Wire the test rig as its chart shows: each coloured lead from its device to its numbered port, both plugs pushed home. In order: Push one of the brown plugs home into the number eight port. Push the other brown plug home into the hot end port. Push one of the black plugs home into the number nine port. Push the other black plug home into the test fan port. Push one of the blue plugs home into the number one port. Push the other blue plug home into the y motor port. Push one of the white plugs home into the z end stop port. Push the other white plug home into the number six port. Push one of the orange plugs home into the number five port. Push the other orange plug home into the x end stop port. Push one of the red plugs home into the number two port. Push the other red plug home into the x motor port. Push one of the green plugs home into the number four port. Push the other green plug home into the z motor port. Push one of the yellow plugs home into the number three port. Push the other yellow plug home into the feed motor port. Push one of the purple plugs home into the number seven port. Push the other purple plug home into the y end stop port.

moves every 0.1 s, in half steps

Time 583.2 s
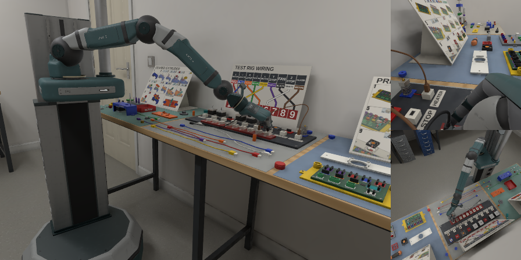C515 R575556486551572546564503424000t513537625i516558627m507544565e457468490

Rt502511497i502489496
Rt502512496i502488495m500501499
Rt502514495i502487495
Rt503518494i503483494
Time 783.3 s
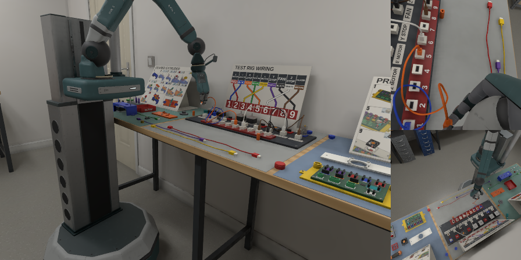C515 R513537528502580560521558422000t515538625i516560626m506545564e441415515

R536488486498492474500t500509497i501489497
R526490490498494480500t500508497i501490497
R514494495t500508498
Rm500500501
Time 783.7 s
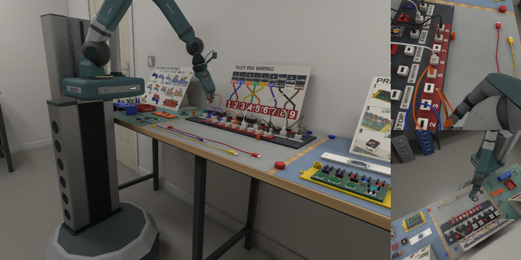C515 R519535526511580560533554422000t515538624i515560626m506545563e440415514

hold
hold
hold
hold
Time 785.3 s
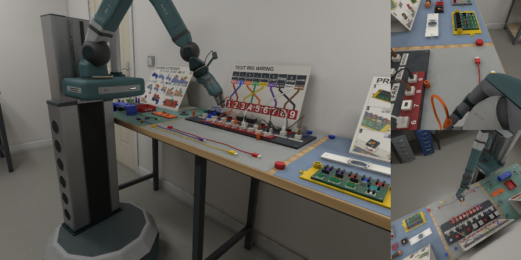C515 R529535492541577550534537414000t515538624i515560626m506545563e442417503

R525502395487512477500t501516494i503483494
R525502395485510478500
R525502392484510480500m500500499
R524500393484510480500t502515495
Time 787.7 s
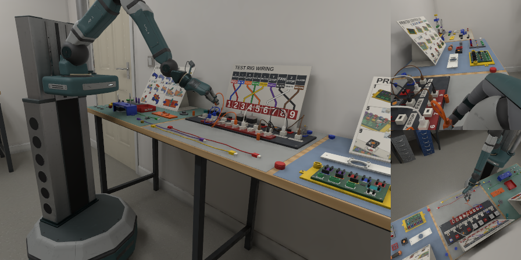C515 R520535511561568540553503415000t515538625i515560627m507545563e421430525

R501500499 B445497547
B455498539
B466499527
R502502496 B479499517
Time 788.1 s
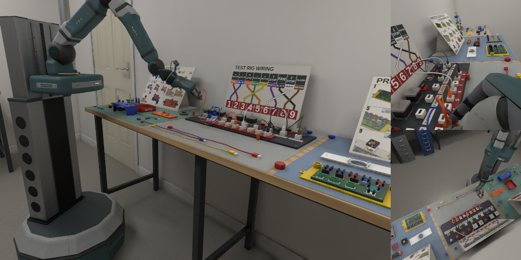C515 R504535538556568547562503422000t515538625i515560627m507545563e405430539

R502502496
hold
hold
hold
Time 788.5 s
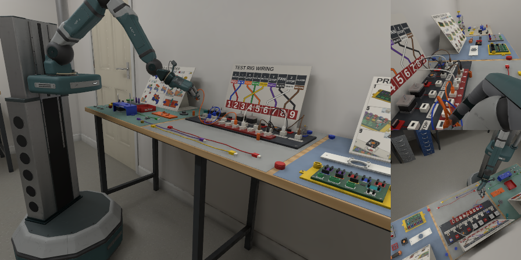C515 R503536539556568548563503422000t515538625i515560627m507545563e403430541

hold
hold
hold
R500500500
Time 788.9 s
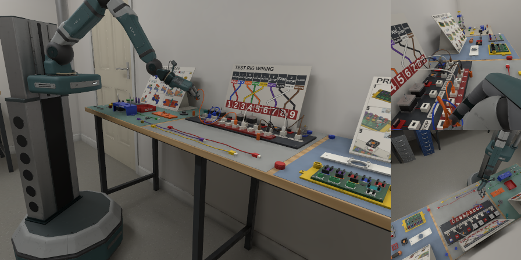C515 R503536540556568548563503422000t515538625i515560627m507545563e403430541

hold
hold
R525500501
R555500504500498500500
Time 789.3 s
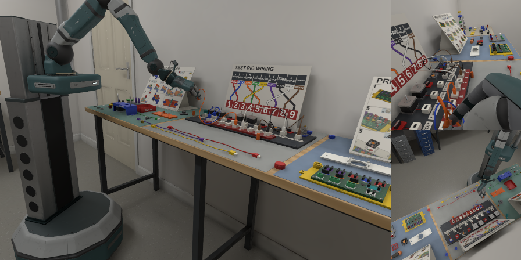C515 R506535540556568548563503423000t515538625i515560627m507545563e403430541

R583502505
R597502505500498500500i502489496m500500501
R602512504500498500500t502510497i502488496
R599526504500498500500t502512496i502487495m500500499
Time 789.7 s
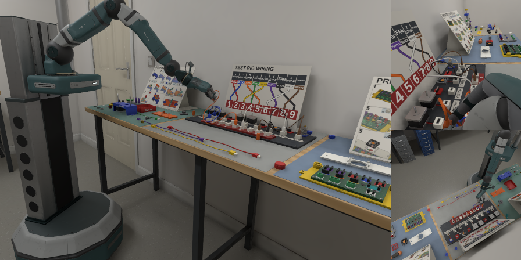C515 R526537542554568549565504424000t515537625i516559626m507545564e412440542

R583548502t501514495i502486495m500500499
R561562501t501515495i503484494
R537562499t501516494i503482494
R521550499500500497500
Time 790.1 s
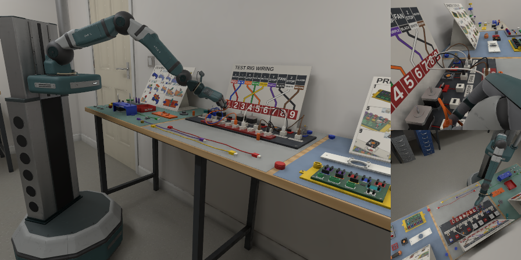C515 R537549543554568550565504424000t515538625i516559626m507545563e420456542

R509530498t501514495i502484494
Rt501509497i502489496
R500500497t501508498i502490497
Rm500500501
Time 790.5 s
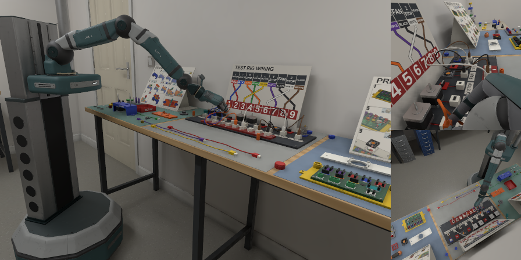C515 R538551543555567550565503424000t515537625i516559626m507545563e422460542

R501502504499498501500
R500506524500496506500
R501512545498492510500
R501524543500492508500
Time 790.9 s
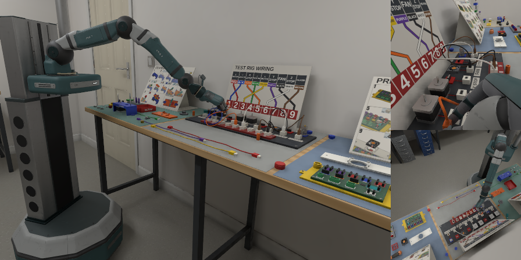C515 R538553549550570551568505427000t515537625i516560626m507545564e422460543

R502532526498494504500
R501524510500498503500
hold
hold
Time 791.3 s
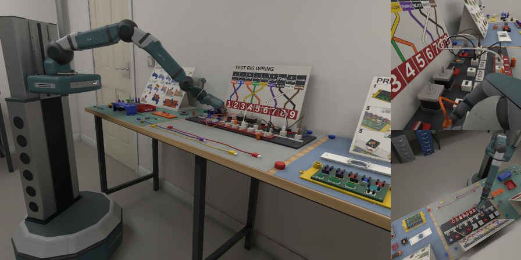C515 R538557551548571552569507428000t515537625i516560626m507545564e423464545

hold
R500500500
hold
R500502500
R500506500
R500508500
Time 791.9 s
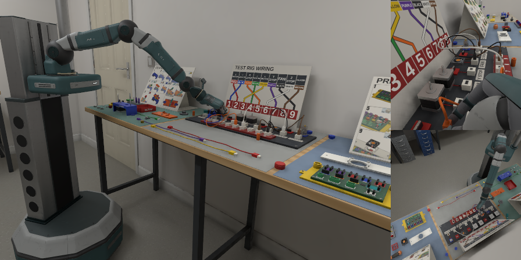C515 R538558551548571552569506428000t515537625i516560626m507545564e423464545

R500510500
R499510501
Rt500510497i501489497
Rt500511496i501488496
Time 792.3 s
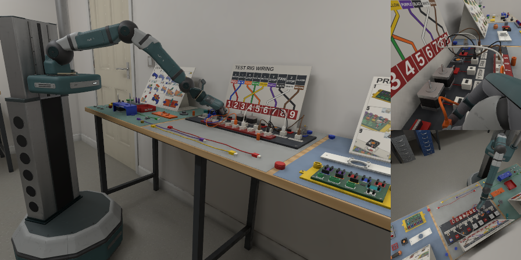C515 R538558551548571552569506428000t516537625i516559626m507545564e424465545

Rt501513496i502486496m500500499
Rt501514495i503485495
Rt502520493i504479492
R503508503t503528487i505471486
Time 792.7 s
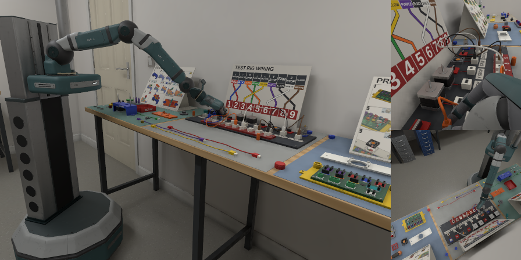C515 R538559551548571552569506428000t516538625i518559627m507545563e424465545

R504510504t503529487i504470486
R503512506500500500500
R500514503
R494514500
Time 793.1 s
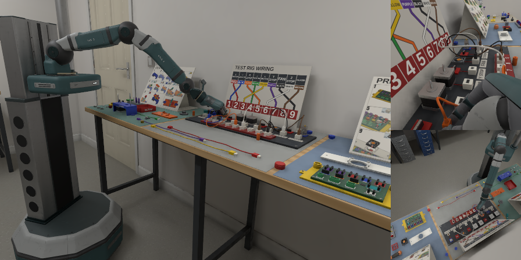C515 R538559551548571552569506428000t516538625i516559626m507545563e424466545

R492514497
R493514498
R499514501
R503514506
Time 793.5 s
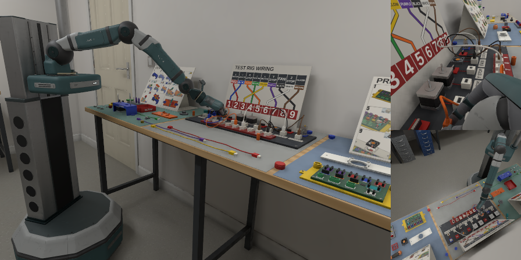C515 R538559551549570552569506428000t516538625i516559626m507545563e424466545

R504516507
hold
R498516504
R494514500
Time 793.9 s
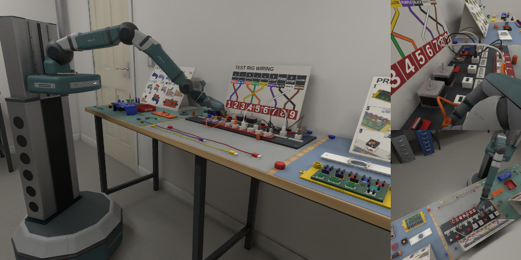C515 R538560551548571552569506428000t516539625i516559626m507545563e424466545

R493514498
R494514500
R496516501
R498516504
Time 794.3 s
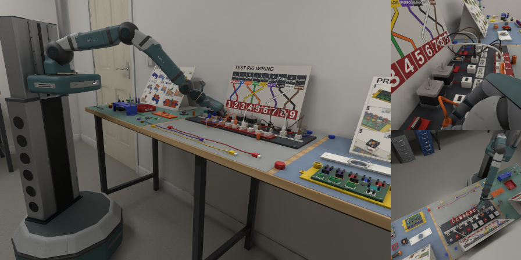C515 R538560551549570552569505428000t516538625i516559626m507545563e424466545

hold
R498516504
R500514503
R500506503
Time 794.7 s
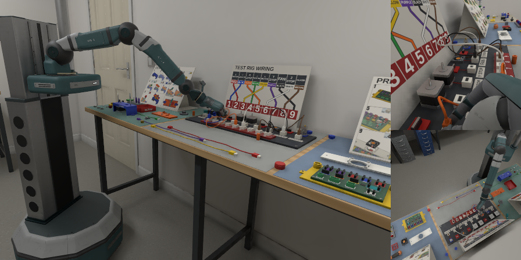C515 R538560551549570552569505428000t516538625i516559626m507545563e424467545

R503502503
hold
hold
R500504503
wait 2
R500502503t503527488i505472487
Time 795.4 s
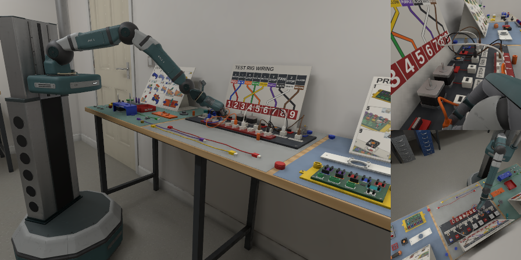C515 R538560551548571552569506428000t515538625i516559626m507545563e424466545

R500500503t502516494i503482493m500499503
Rt500500499i500497498m500500506
Rt500492500i499505499m500499511
Rt500491500
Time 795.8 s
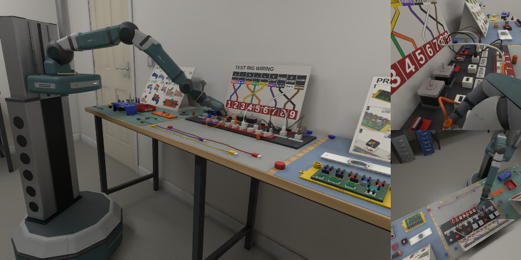C515 R538560551548571552569506428004t515534624i515562625m507544571e424466545

R499496499t500491500i499504500
R488478487500502500500t500497500i500502500
R478454477500504500500
R474430475500504500500i500499500
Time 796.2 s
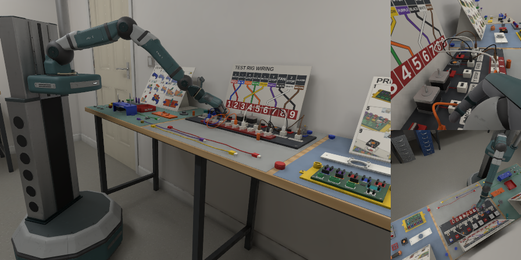C515 R535554548549571551568506427010t515529624i515564625m507544574e422461544

R477420478500504500500
R484428482
R489446488
R495468494
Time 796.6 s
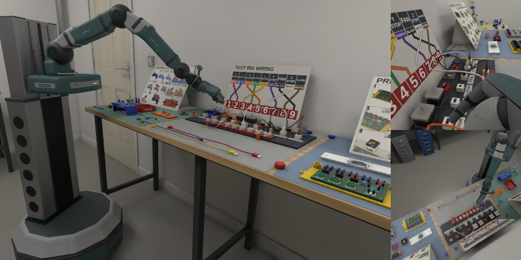C515 R532541545550571550566506425009t515529625i515563626m507544574e417449543

hold
hold
hold
hold
B501500499
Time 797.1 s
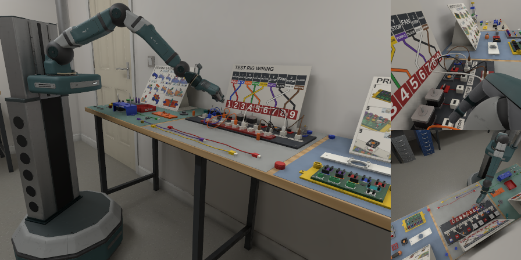C515 R532540545550571550566506425009t515529625i515563626m507544574e416448543

B508500492
B522500480
B538499469
R504506496501500501500 B551499464
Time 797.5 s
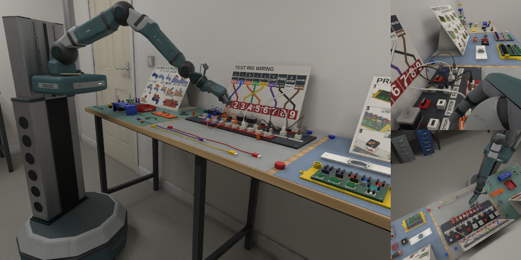C515 R541540524554571546560506420009t515529625i515563626m507544574e423448534

B558499457
B560499453
R500500497 B557499453
B550499458
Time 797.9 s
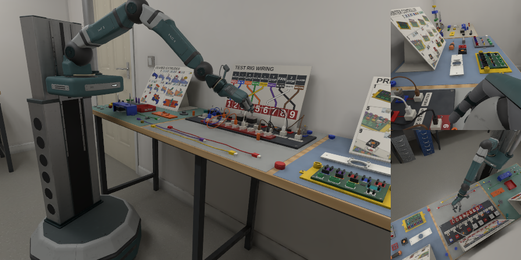C515 R558540486559571538548507412009t515529625i515563626m507544574e443448513

B538500468
R497496503 B522501482
R497496506
hold
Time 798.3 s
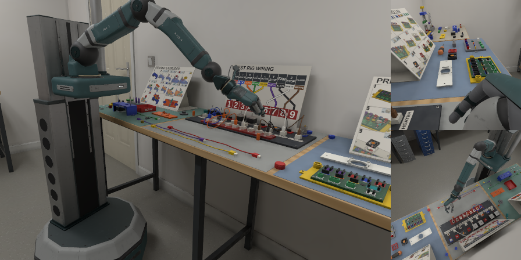C515 R563540475561571535544507411009t515529625i515563626m507544574e450448503

hold
hold
hold
hold
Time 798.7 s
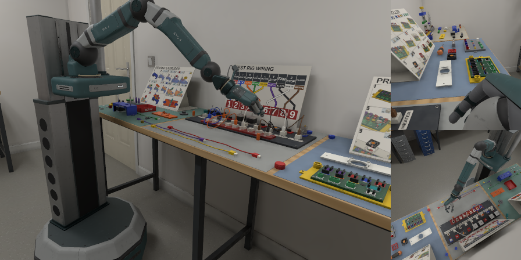C515 R562540474561571535544506410009t515529625i515563626m507544574e450448503

hold
hold
hold
hold
R487498507507502507500t500498500i500502500 B500500500
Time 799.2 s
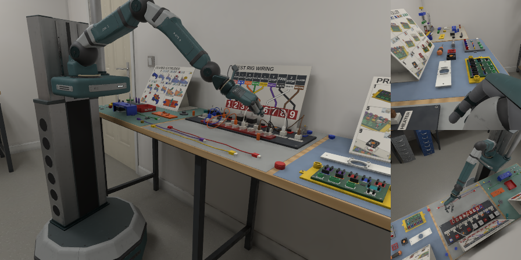C515 R562540474561571535544506410009t515529625i515563626m507544574e450448502

R474498513512504516500
R461494520518506522500i500502500
R455496522519508526500
R452496525522510529500
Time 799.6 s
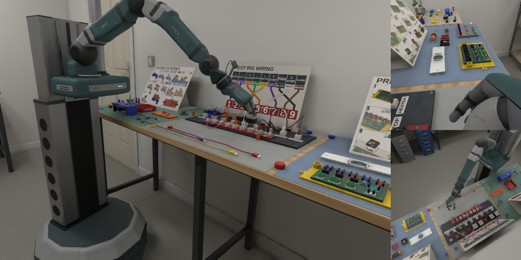C515 R554539477553575540538522410012t515527625i515565626m507544574e447442504

R451496526522510529500
R449496528520512531500
R449494528520512533500
R449496528520512533500
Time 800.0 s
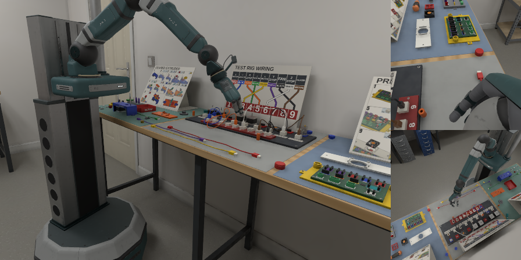C515 R543539483540579547523541412012t515527625i515565626m507544574e444437506

R451496526517512533500
R449498528517512533500
R451496529516512535500
R451496529514512533500
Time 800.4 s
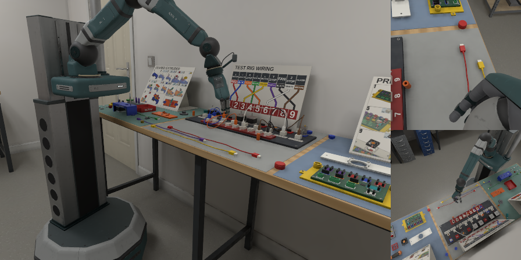C515 R532538488526580554504555416012t515527625i515565626m507544574e442435507

R451496526514512533500
R449498528513512534500
R449498528511514536500
R449498528511514536500
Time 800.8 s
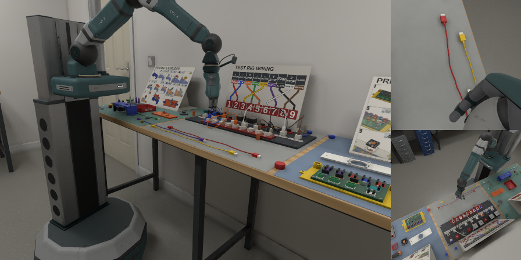C515 R521538494512580559483560422012t515527625i515565626m507544574e442434508

R451498526510512537500
R449498528509512536500
R449500528507512537500
R449498528507512537500
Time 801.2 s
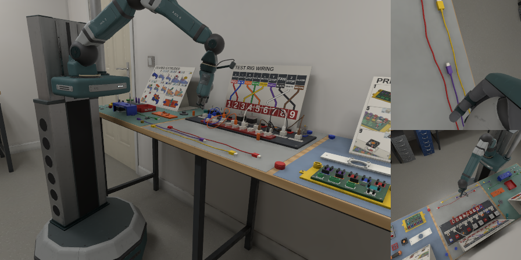C515 R510537500498578563461557428012t515527625i515565626m507544574e444436509

R449498528506510538500
R449498528504510537500
R449498528503510538500
R449498528501508537500
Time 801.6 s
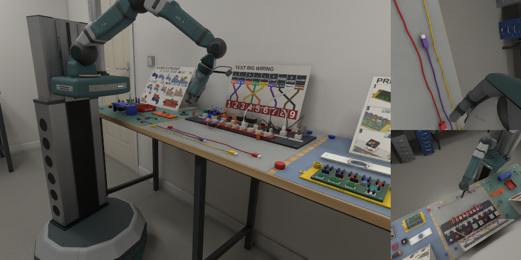C515 R499536505483574565442546433012t515527625i515566626m507544574e446439510

R449500528501508537500
R449506528500508538500
R449514528498506540500
R451530529498506540500
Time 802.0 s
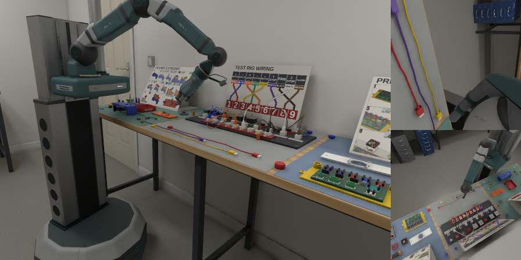C515 R488537511468568566428528437012t515527625i515566626m507544574e450443512

R451544529497504538500
R454560526496504534500
R459570524496502531500
R468566519496502525500
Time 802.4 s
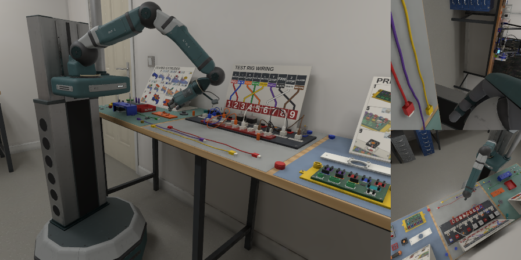C515 R478548516454560565422507438012t515527625i515566626m507544574e456454513

R478552512497500517500
R488528505498500507500
hold
R499500501500500500500
